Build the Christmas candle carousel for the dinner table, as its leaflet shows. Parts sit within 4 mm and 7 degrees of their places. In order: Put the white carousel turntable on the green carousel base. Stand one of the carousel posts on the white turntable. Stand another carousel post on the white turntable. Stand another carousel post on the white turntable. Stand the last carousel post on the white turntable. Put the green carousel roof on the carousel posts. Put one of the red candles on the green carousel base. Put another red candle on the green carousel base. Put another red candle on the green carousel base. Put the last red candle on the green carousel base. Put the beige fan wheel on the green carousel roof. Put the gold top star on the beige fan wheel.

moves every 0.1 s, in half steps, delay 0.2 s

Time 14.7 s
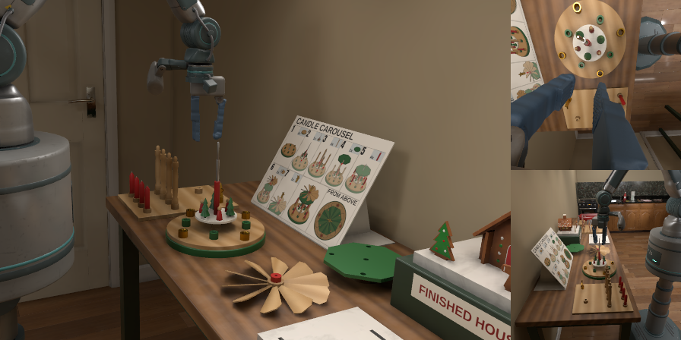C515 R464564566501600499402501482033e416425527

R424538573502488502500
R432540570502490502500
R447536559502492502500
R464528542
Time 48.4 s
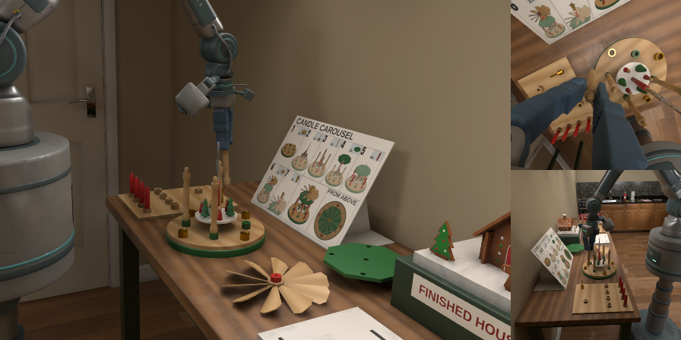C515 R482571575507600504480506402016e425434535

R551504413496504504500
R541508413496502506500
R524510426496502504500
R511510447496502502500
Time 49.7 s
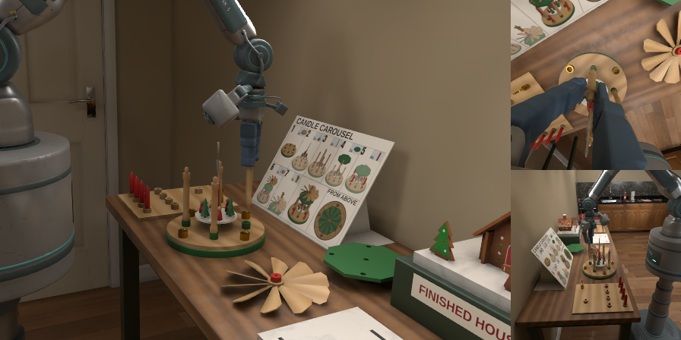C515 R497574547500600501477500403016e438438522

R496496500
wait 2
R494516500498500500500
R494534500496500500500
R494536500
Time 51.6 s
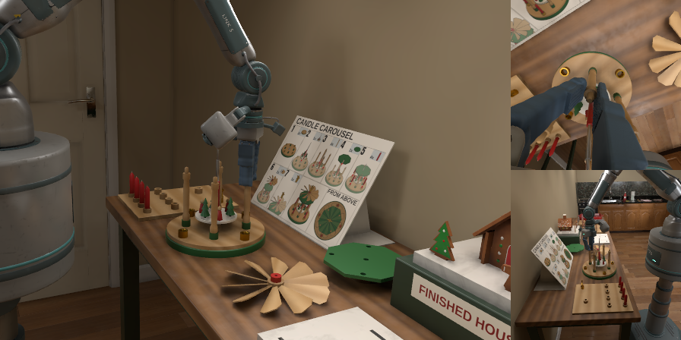C515 R497586547499600499477499403019e443445525

R496486498
R496470494
R496452492498498498500
R496438494496496498497
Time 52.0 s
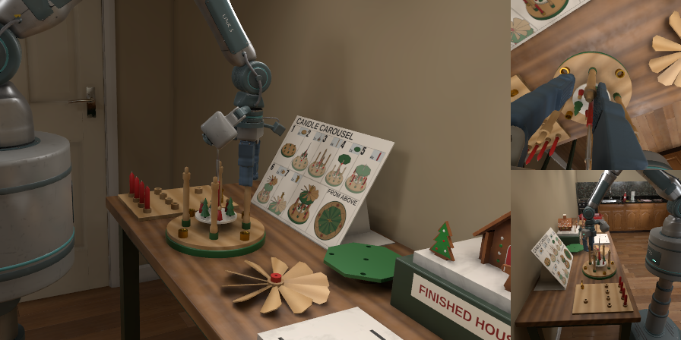C515 R497586547499600499477499403033e443445525

R504440494490490497500
R517456487480484495500
R529476480474478494500
R537490478471476492500
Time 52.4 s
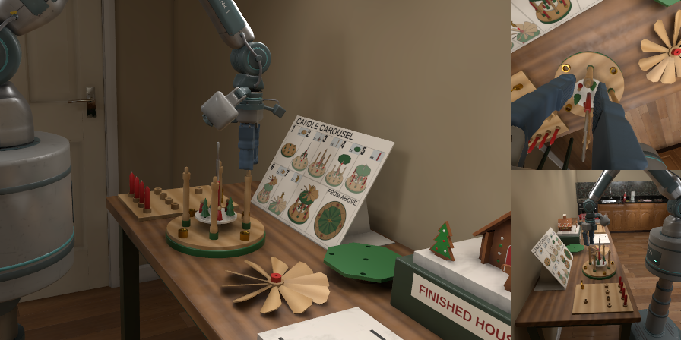C515 R497574546501600495480496402030e437438523

R539500476471476492500
R539506478473476492500
R543510477473476492500
R547512475473476492500
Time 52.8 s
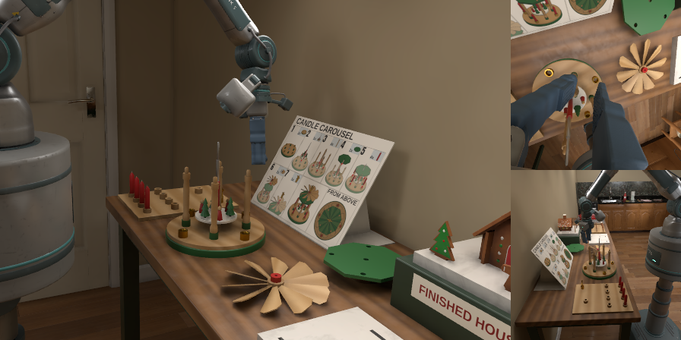C515 R505572541508597476496477403030e438441527

R551516475473476490500
R553520475473476490500
R555526475473476492500
R558528472473476492500
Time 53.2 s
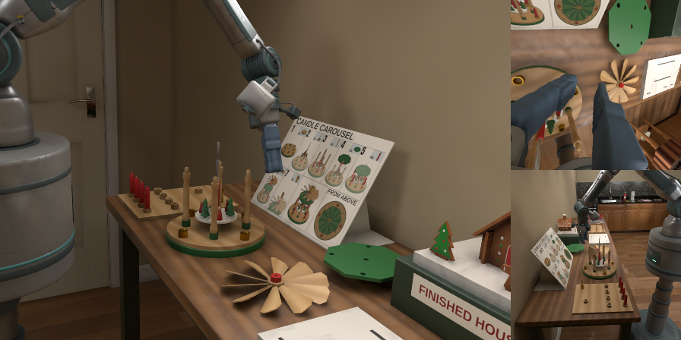C515 R515575536519590461512458410030e443448531

R562530472473474492500
R564532472473474490500
R563534474473474490500
R561536474473474492500
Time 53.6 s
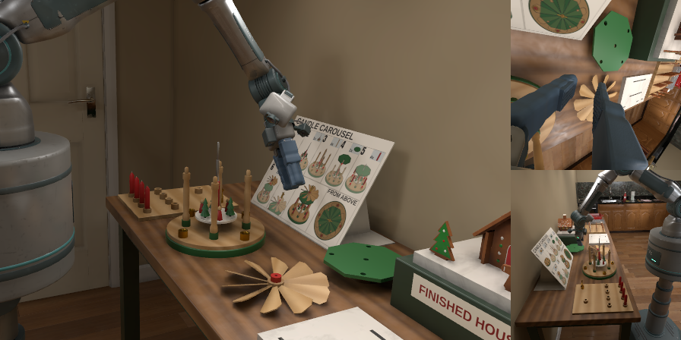C515 R528581530531580448525441423030e450459534

R559538474473474492500
R555540477473474490500
R545542479475476489500
R533544484477476491500
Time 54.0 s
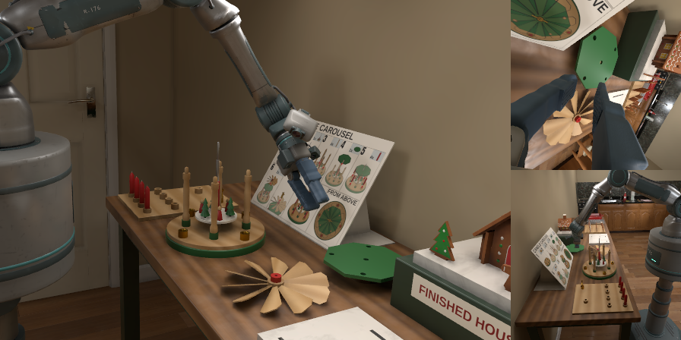C515 R542589524546567441534426442030e457473535

R519534491484482493500
R506516496492490496500
hold
hold
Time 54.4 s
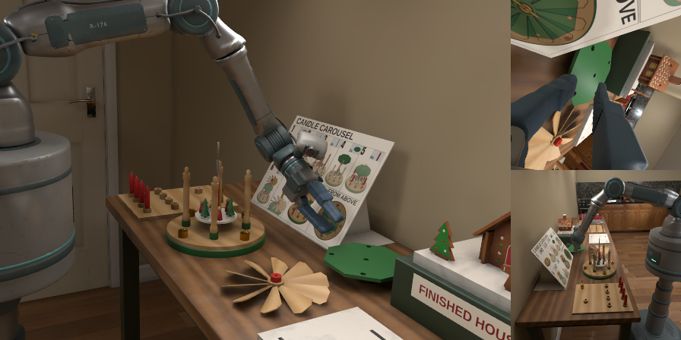C515 R551599521559554440537416461030e461486536

hold
R500524494
R501548490498502500500
R499556490
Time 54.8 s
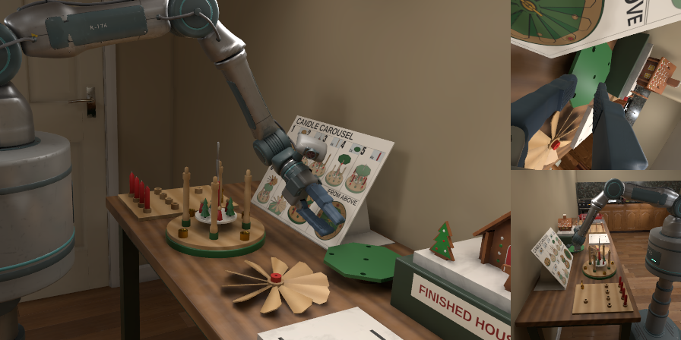C515 R551599521560553440538415462030e461486536

R500544494
R501528488
R507512482
R513502475
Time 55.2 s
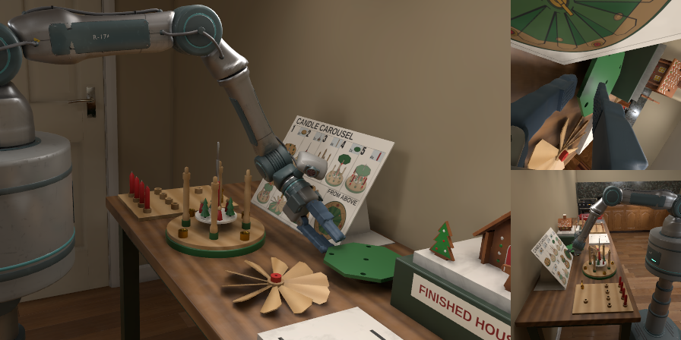C515 R551610519559553439537415463030e463497536

R512498473
R507496482
hold
hold
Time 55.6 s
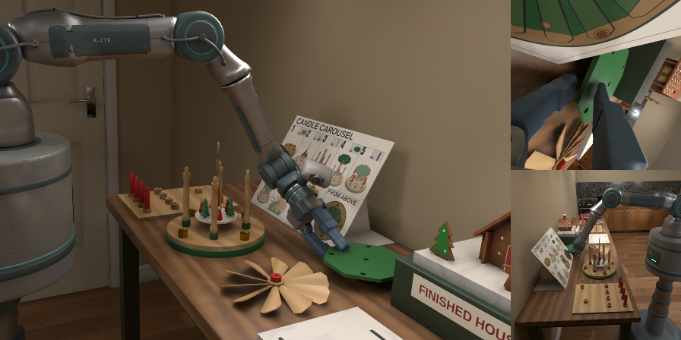C515 R554612514559553439537415463030e465499533

R496496502500500498470
hold
hold
hold
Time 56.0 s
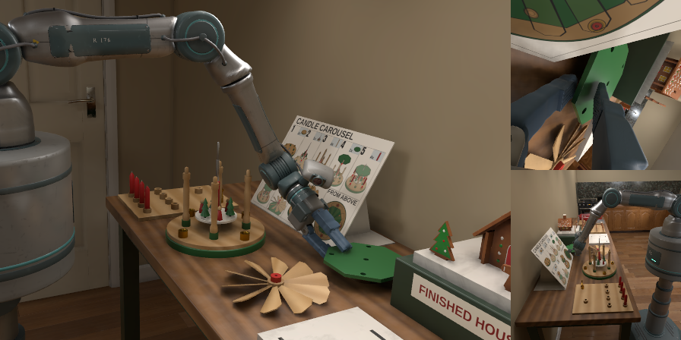C515 R554612514559553439537415462030e465499532

hold
R496512498
R496514498
hold
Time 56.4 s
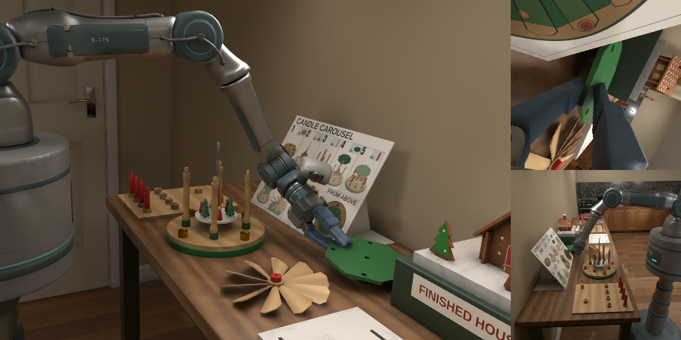C515 R555610514561549438534413465014e465499533

R496510498
R496500498
R496488498
R496480498
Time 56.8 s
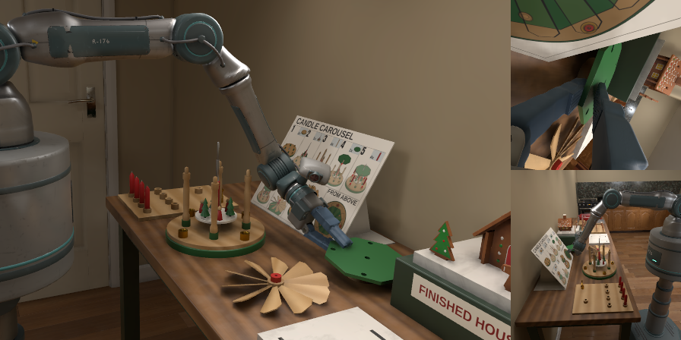C515 R555610514561548437533412465014e465500533

R494474498
R492476500
R490474503
R490474503
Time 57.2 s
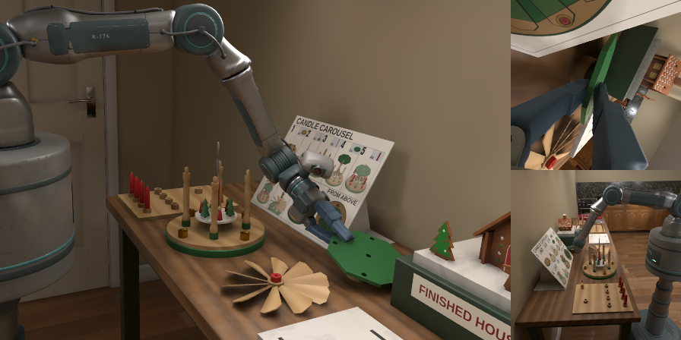C515 R555605513561550438535413464010e465495532

R492472502
R494472502
R494474502
R496478500
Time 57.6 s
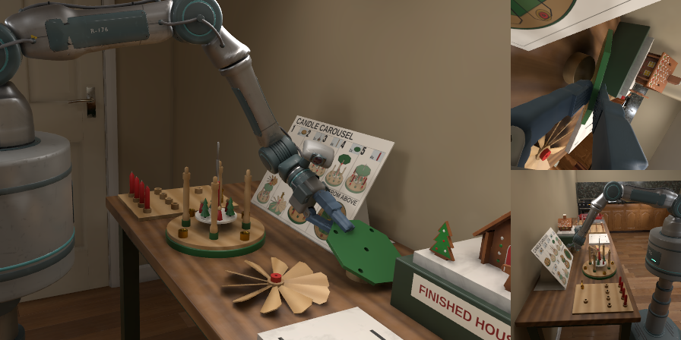C515 R555599513560551438535414464007e464489532

hold
hold
hold
R473470514498498496500
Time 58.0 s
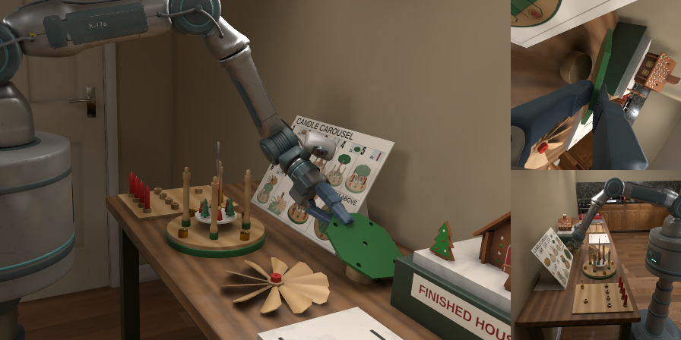C515 R554596514559553439537415462007e463485531

R448444527496498492500
R430426540493498490500
R425426547491498490500
R423428551491496490500
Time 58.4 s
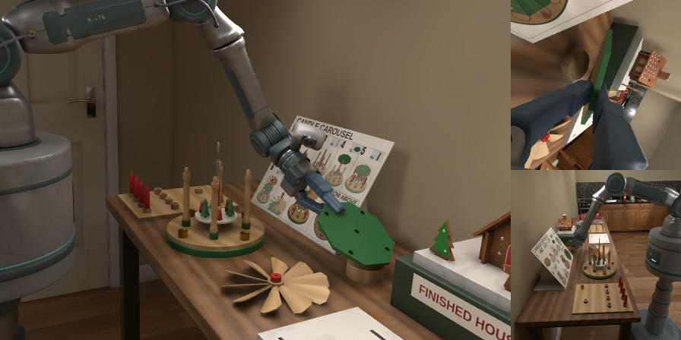C515 R548589518562550439535413464007e460479534

R421432551491496490500
R419434551491496490500
R417438553491496488500
R415440553491496488500
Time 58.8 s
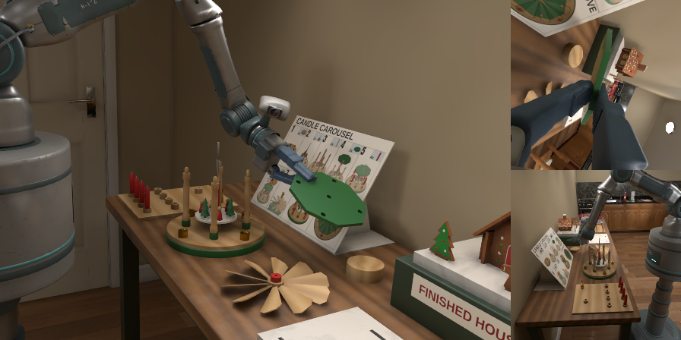C515 R532575528567542439530409471007e450466542

R413444551489494489500
R411448549489494487500
R407452548489492485500
R403456546489492485500
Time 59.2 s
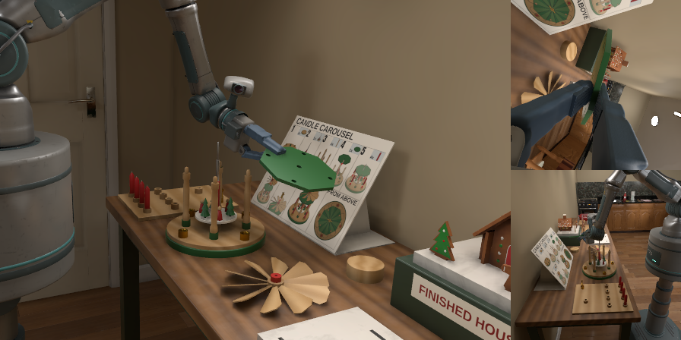C515 R514563540573532440523405478007e437456550

R400462542487490487500
R398470538487490485500
R394480532487490483500
R391490525487488483500
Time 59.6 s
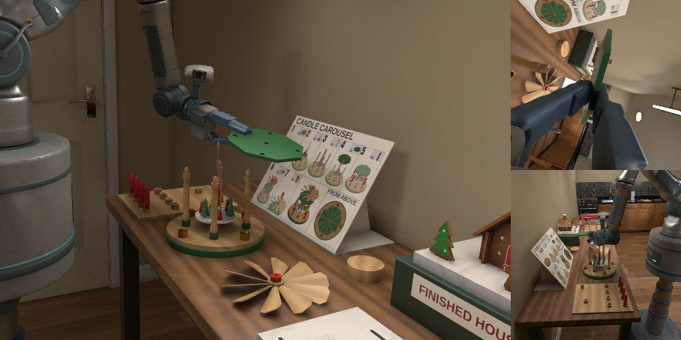C515 R494554550580519444514402487007e424452559

R395500514487488485500
R416508503487490487500
R442514497491492490500
R472510496496496494500
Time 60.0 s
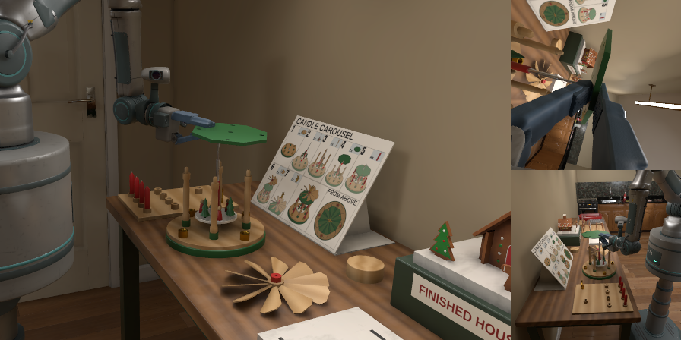C515 R472553555587505450503400497007e410455571

hold
hold
hold
hold
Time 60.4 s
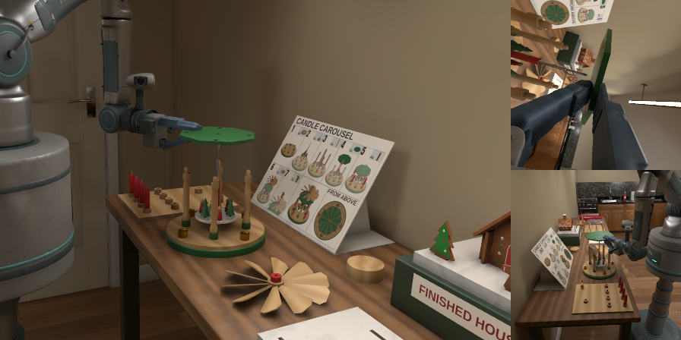C515 R467555555588500453500400500007e405460576

hold
R500498496
R502500494
hold
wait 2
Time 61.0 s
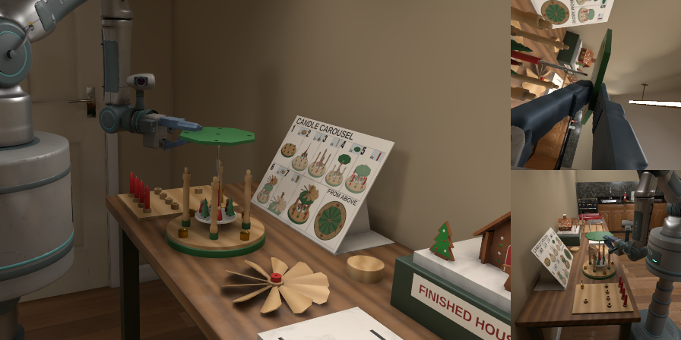C515 R467555554588500453500400500007e406460576

R500506500
R500516502498502498500
R500522502
R500526500
R500538498
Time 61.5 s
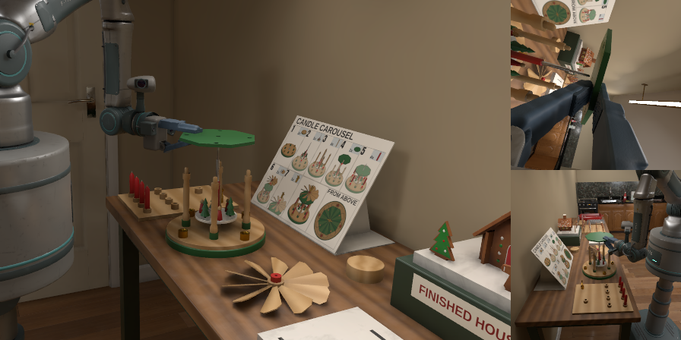C515 R467557555588500452500400501007e406463577

R500552496
R500558496
R500554496
R500540496
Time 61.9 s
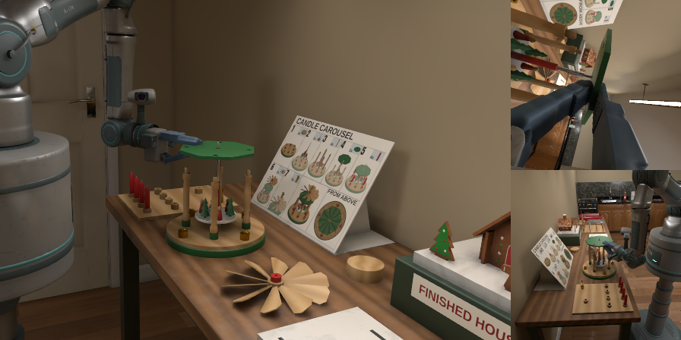C515 R467566555588499452499400501007e408472581

R500528496
R500522496
R500520496
R500512498
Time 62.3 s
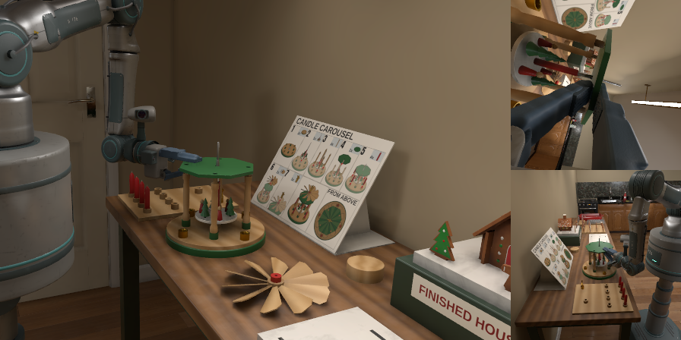C515 R467576555588499452499400501007e409481584

hold
hold
hold
R500500496502500500517
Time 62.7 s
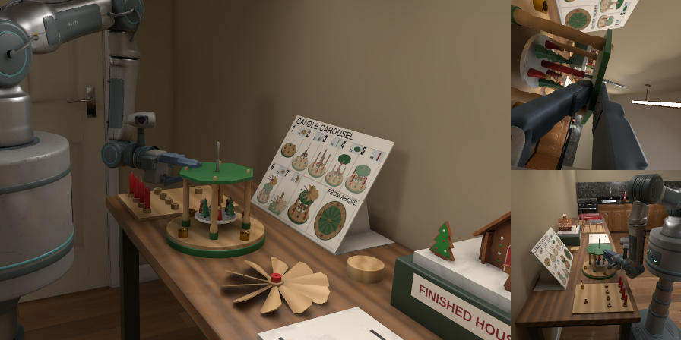C515 R467578555588499452499400501007e409484585

hold
hold
hold
hold
hold
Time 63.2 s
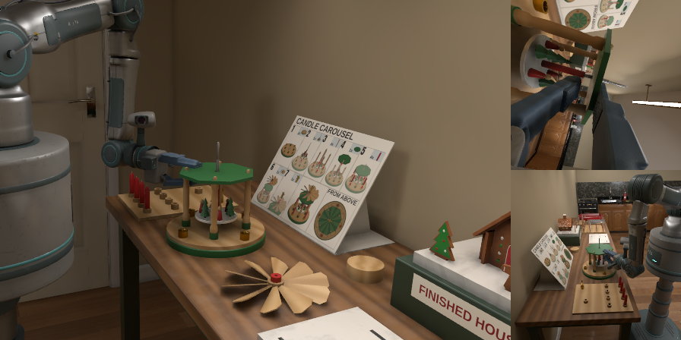C515 R467578555588499452499400501024e409484585

R490498503
R471494514
R446492527
R420492541
R407494548
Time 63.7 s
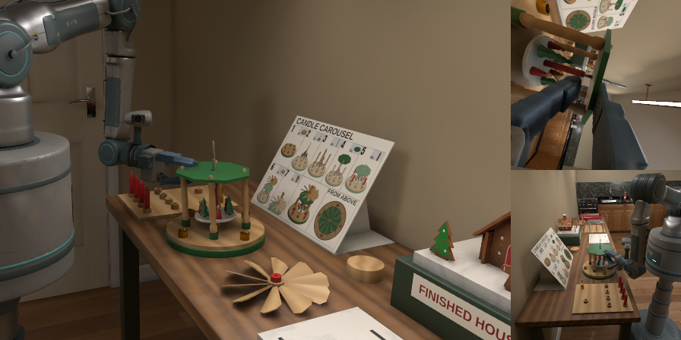C515 R463578557588499452499400501024e407484586

R403496550
R420498539512506497505
R449498523532514492500
R475498510545520487500
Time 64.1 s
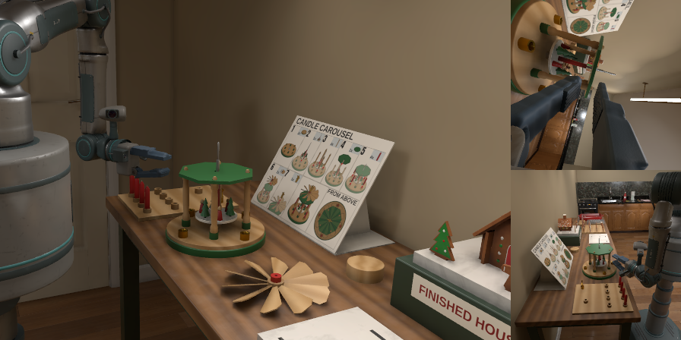C515 R443577568588499452499400500024e388483591

R484498505551524483500
R486498503551526479500
R488498505551526477500
R490498503549526477500
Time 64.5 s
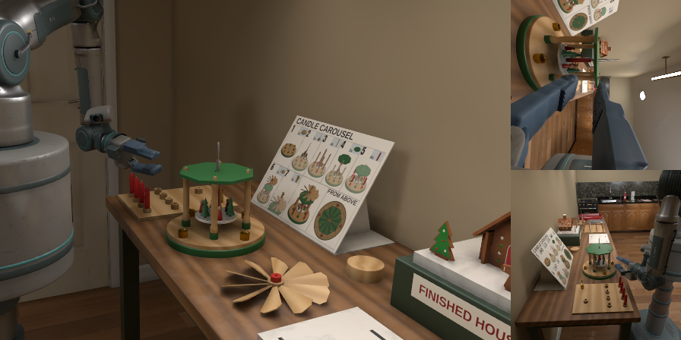C515 R437577571580508440486406469029e383480591

R492498500549526475500
R492498500546526473500
R492500502544526473500
R492500502544528471500
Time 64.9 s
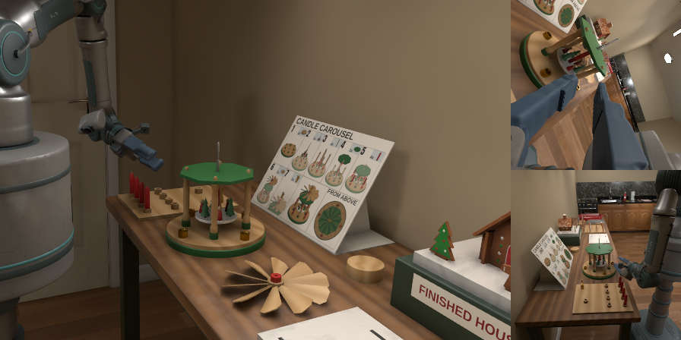C515 R435578572570517431461428443029e385476589

R494500502544528469500
R494500502542528469500
R494500502540528470500
R494500502540530468500
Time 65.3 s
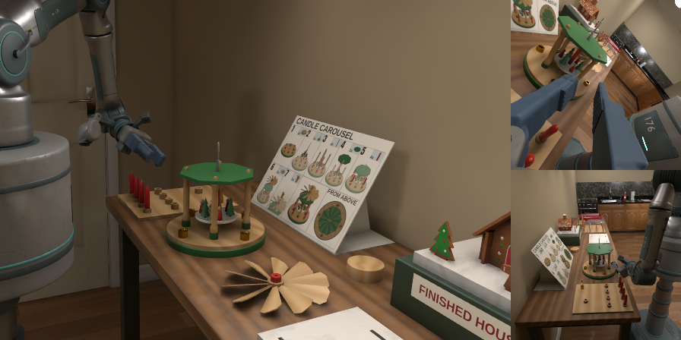C515 R434578573560526424435460435029e388473587

R494502502540530468500
R496502502538530466500
R496502502538530466500
R494502502538532466500
